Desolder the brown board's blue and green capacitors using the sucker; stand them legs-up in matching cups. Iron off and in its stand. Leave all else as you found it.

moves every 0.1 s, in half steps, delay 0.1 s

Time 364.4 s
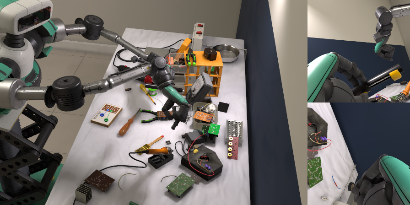C537 R529740538482573435597504477000t521544580i517548624m506544574r490540566l478539559e440706537 L521753621508546411458582539016t514471624i524441626m506439625r490458558l478459553e437732708

R493474403511504463500e453494389 L495506503530520492500
R491482402513502463500e451500397 L494506501531520492500
R486492398513502463500e441512400 L496506500531518490500
R482502398513504463500e436520409 L495506498531518490500
R477512398511504463500e428524415 L494508501531520492500
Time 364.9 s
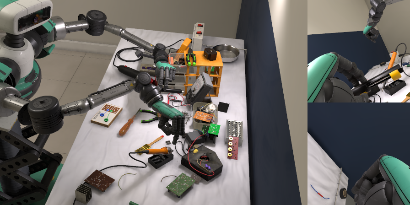C537 R528735512507582444593473473000t521544580i517548624m506544574r490540566l478539559e427706508 L520756621499567426473571565016t514471624i524441626m506439625r490458558l478459553e442724704

R473518398511504463500e422528422 L494506501531520492500
R470524397511502463500e420530430 L496506500531520492500
R470526397511502463500e418530440 L495506498531518492500
R468530398511502463500e420530450 L494506501531518490500
R468528398513502463500e423528459 L493508503531520490500
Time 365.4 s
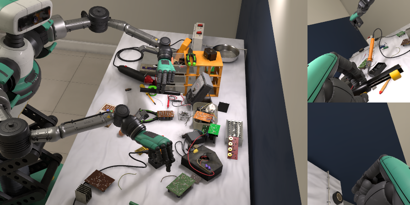C537 R521742483536580453577446466000t521544580i517548624m506544574r490540566l478539559e403715486 L518760622494587451494549587016t514471624i524441626m506439625r490458558l478459553e447715697

R468528398513502463500e429526468 L492512506531520492500
R473530402510504466500e440522478 L492514511530518492500
R475542412507502472500e457522485 L492522520530518492500
R482544426506502480500e472516492 L494524529531520490500
R487552440 L490534540531520490500
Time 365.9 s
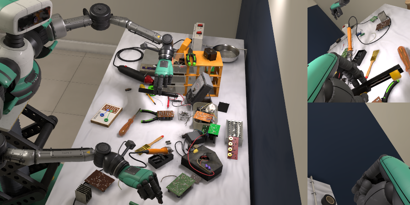C537 R515750460555572458560431460000t521544580i517548624m506544574r490540566l478539559e390720480 L516765626495597474511526596016t514471624i524441626m506439625r490458558l478459553e449710693

R492554451500500496500 L489536547531520492500
R493556457499500498500 L487540551531518492500e501486497
R495546467 L490532540525516492500e497488499
R496522482 L495516522e499490498
Le501496497
